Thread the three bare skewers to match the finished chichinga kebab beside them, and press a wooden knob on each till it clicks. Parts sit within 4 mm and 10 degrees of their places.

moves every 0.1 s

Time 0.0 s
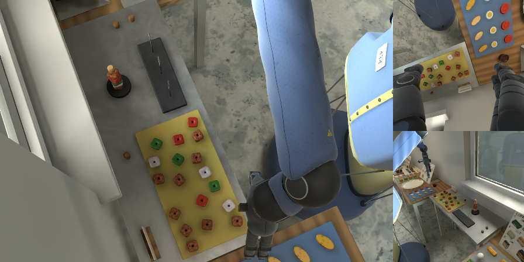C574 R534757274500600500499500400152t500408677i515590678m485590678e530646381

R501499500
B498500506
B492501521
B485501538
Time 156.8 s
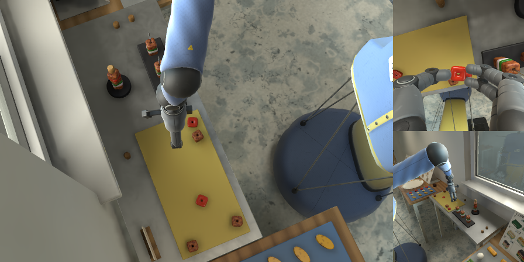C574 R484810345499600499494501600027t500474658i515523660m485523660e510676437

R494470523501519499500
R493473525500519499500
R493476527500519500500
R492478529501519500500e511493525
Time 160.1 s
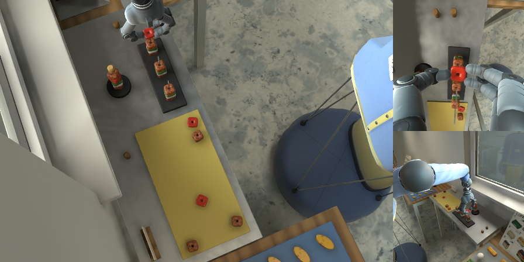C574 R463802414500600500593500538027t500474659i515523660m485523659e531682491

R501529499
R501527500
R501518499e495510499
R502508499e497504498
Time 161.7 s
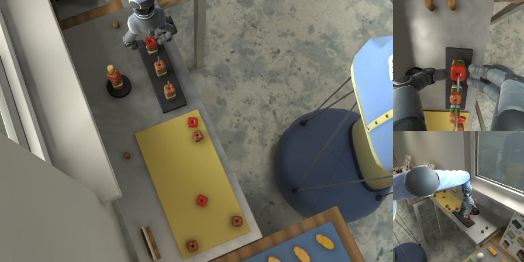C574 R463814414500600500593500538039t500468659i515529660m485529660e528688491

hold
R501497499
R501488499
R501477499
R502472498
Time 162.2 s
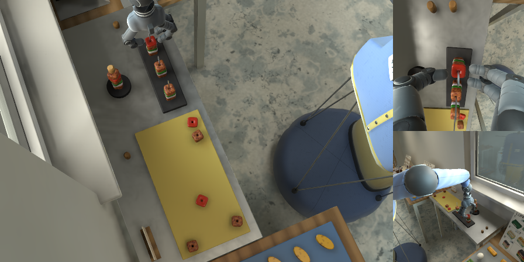C574 R463811414500600500593500538040t500468659i515530660m485530660e529686491

R503472495
R509473484500501500500
R516475471500503500500e497486487
R522477460500505500500
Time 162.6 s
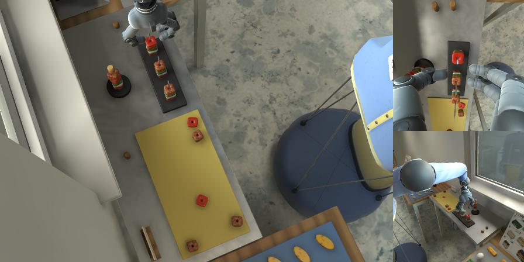C574 R466799408499600500593501536040t500468659i515530660m485530660e530680489

R526480453500507499500
R527485452500508499500
R527490450500509499500e486493473
R528497449500509500500e485494471
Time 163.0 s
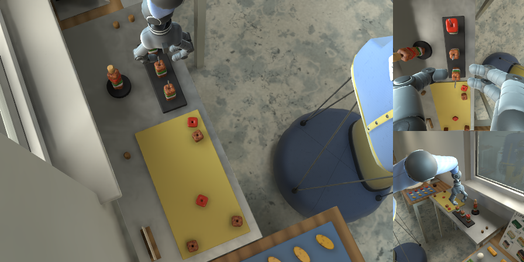C574 R477792388499600500597501525040t500468659i515530660m485530660e526675479

R528503449500508500500e483500470
R527511451499508499500e481507469
R526519453499509499500e479512469
R523528459499509500500e479518470
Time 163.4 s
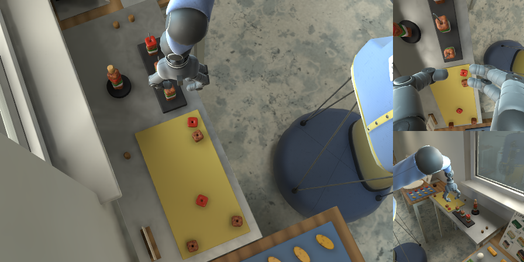C574 R488797367500600501599500512040t500468659i515530660m485530660e518676464

R521537465499508500500e479524472
R516544472499507500500e479531475
R512546479499506500500e481533479
R508540486499504500500e486529487
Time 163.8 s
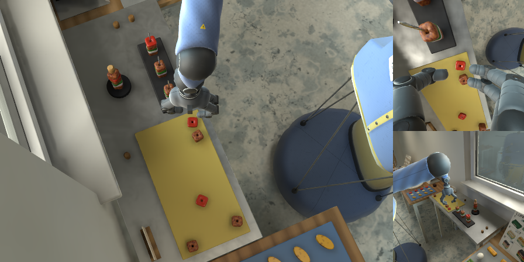C574 R495813356500600501600500502040t500468659i515530660m485530660e509687452

R505529492499502500500e491522493
R503515498
hold
hold
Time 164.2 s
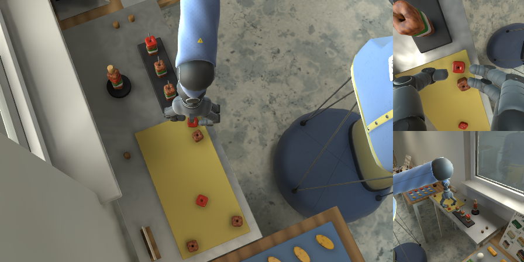C574 R496824353500600500600500499040t500468659i515530660m485530660e507692450

hold
R500507498
R499516498500501500500
R500521499
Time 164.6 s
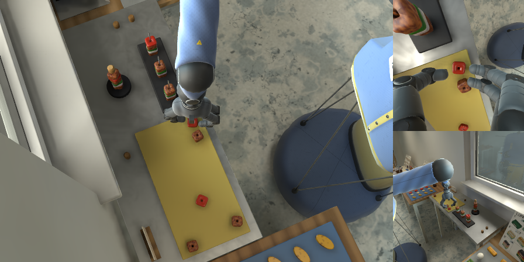C574 R496827353500600500600500498040t500468659i515530660m485530660e506695449

R501519499
R501513499
R501507499
R501502499
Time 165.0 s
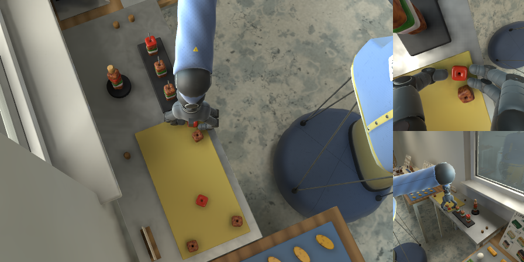C574 R496833353500600500600500498040t500468659i515530660m485530660e505699448

hold
Rm500501501
hold
Rt500506500i500496501m500497501
Rm500496501
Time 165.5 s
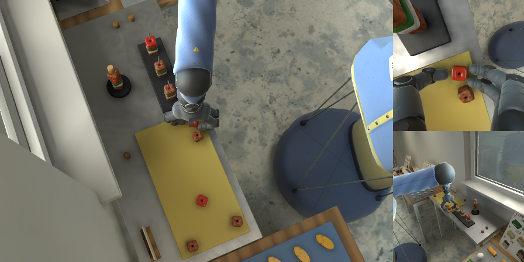C574 R496833353500600500600500498037t500470659i515530660m485529660e505699448

Ri500495500m500495500
Rt500503500i500495500m500495500
Rt500502500i500495500m500495500
Rt500502500i500495500m500495500
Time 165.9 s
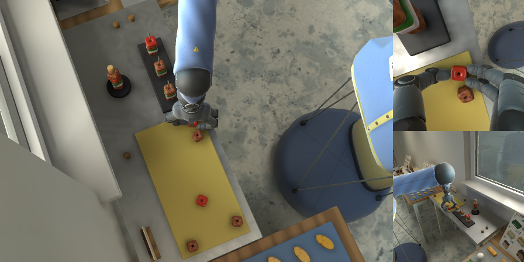C574 R496833353500600500600500498029t500474658i515526660m485525660e504699448

Rt500497500i500501500m500499500
Rt500499500i500499500
Rt500501499i500499499m500499499
hold
Rt500503499i500498500m500498500
R501495499
R501487500i500498500e503491502
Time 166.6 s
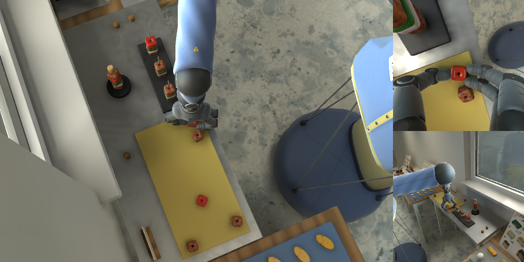C574 R496833353500600500600500498028t500474658i515525660m485524660e505699448

R500473501i500497500m500498500e506482505
R499461503500499501500e509476509
R496453508500495500500i500497499m500497499e513472515
R492451515501492500500e515473520
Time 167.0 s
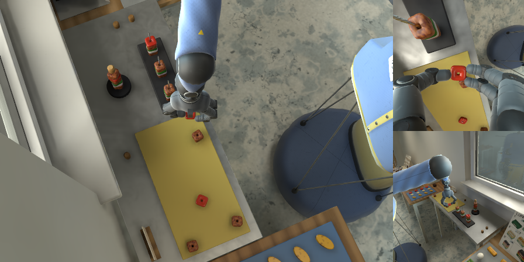C574 R494816356499600500600501503027t500474658i515524660m485523660e509689452

R487452521501491500500t500503500e518472525
R484455527501490499500
R481459531501489499500
R479464534501490500500
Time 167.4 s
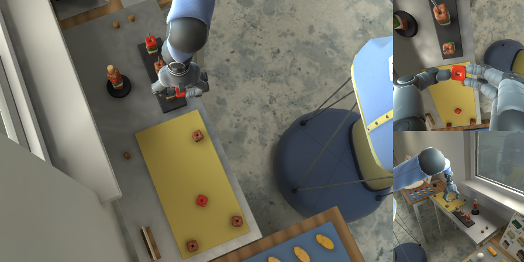C574 R487798368500600500598500518027t500474659i515524660m485523660e517678463

R478468537500490500500e520486528
R477471540501490500500e520487527
R476476541501490500500e517492524
R477482539501491500500e514496521
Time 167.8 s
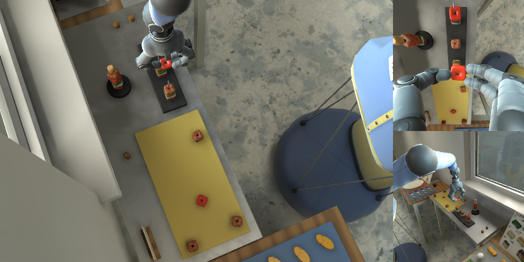C574 R476787385500600499595500533027t500474659i515524660m485523660e525672476

R481488531501494500500e510498515
R487493522501497500500
R492496512
R496497506
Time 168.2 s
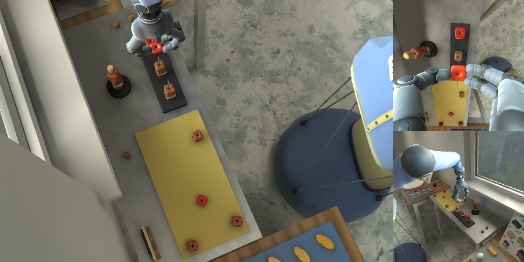C574 R471785394501600500593500537027t500474659i515524660m485523660e529672481

hold
hold
hold
R502509499500499501500
R502519499500497501500
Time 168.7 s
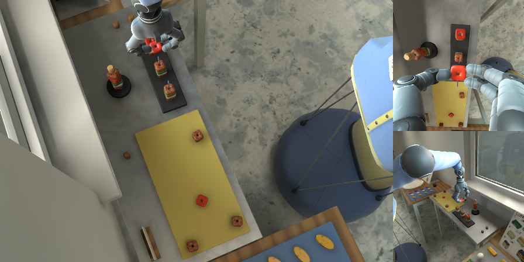C574 R470785394500600500593500537027t500474659i515524660m485523660e529672481

R502529500
R502531500e492516500
R502524500
R502513499
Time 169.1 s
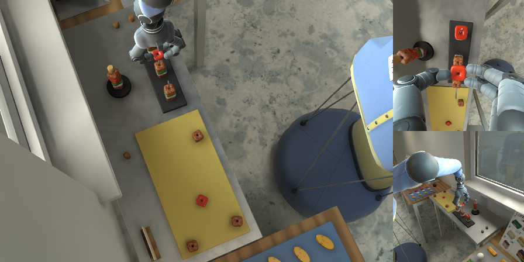C574 R471798394500600500592500539027t500474659i515524660m485523660e526678481

R502509499
R501511499
R501521499
R501529499
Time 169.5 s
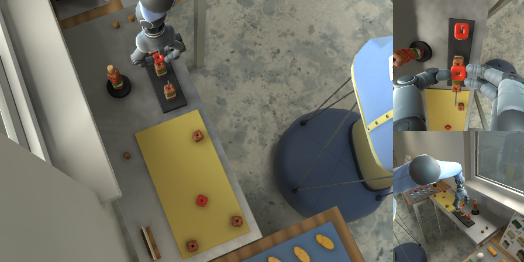C574 R471805394500600500592500539027t500474659i515524660m485523660e524682481

R501527499
R501519499
R502509499e497505498
hold
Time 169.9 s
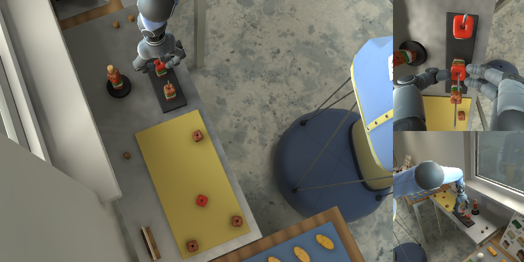C574 R471814394500600500592500539027t500474659i515524660m485523660e522686480

hold
hold
Ri500498500
Rt500501500i500499500m500499500
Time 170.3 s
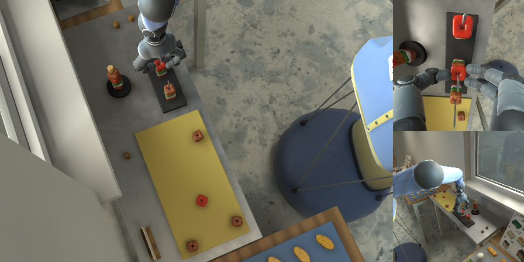C574 R471814394500600500592500539027t500474659i515524660m485523660e522686480

Rt500499500i500501500m500501500
Rt500498500i500502500m500502500
Rt500496500i500504500m500504500
Rt500495500i500505500m500505500
Rm500505500
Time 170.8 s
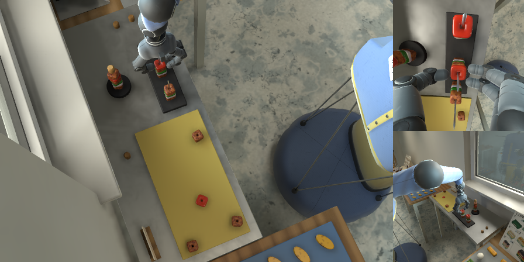C574 R471814394500600500592500539036t500469659i515528660m485527660e522686480

Ri500503500m500504500
Rt500499499
hold
R501496499
R501487499
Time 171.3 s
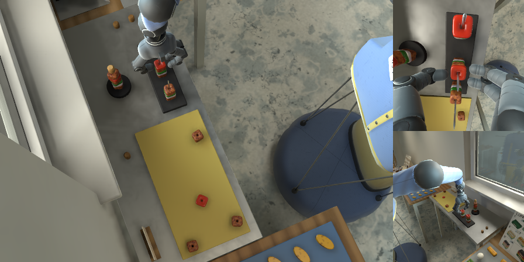C574 R471814394500600500592500539040t500468658i515530660m485530660e522686480

R501477499
R501473499
R502475495
R506482483
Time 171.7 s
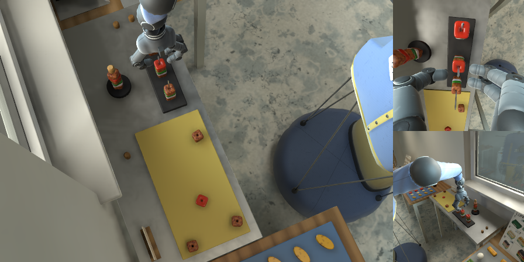C574 R471804394499600500592501539040t500468658i515531660m485530660e524682481

R511489468501502499500e490493478
R515496455501507499500e485495470
R517500447500510500500e482500465
R518503445500512500500e481503464
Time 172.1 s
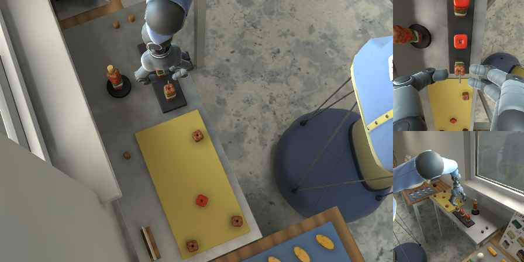C574 R476802376500600500595500531040t500468658i515531660m485530660e519679468

R519504445500513500500e481505463
R519506445499514500500e481508460
R518507446499514500500
R518508446499513500500
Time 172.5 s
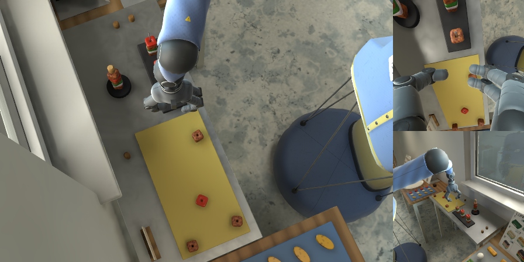C574 R483805356500600500599500513040t500468658i515531660m485530660e511681450

R518508445499513500500
R518509446500513500500e486511455
R518510446500514500500e488511452
R518511446499514500500e490512453
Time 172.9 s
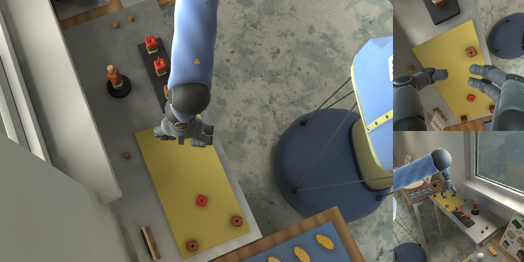C574 R491810330500600501600500490040t500468658i515531660m485530660e505685429

R518511447499513501500e491515453
R518513447499513501500e492518452
R518515448499513500500
R518516448499512500500
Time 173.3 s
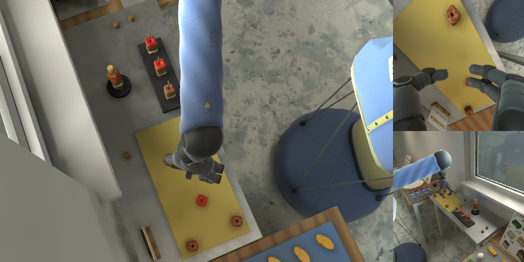C574 R498816308500600500596500471040t500468658i515531660m485530660e502692408

R517517451500510500500
R513517462
R509513473499502501500e500512475
R505507487
